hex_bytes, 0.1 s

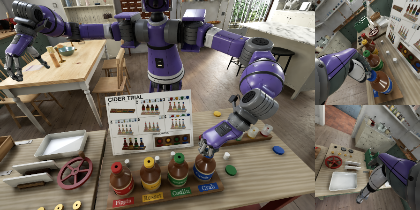R -519 234 539, 0 100 0, -36 0 -93, 96, tips 15 -12 123, 21 106 124, 4 106 125, -13 107 122. L 168 448 294, -2 100 -1, 96 2 30, 0, tips 16 -42 121, 23 -56 123, 6 -58 123, -10 -40 64. Base. Camera 643, -2 62 78, 100 4 0

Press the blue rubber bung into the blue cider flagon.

8008008008008008000008008008008008008008008008008008008008048037F6800800800CE27F981E8048017F2802800800800800800800800800800
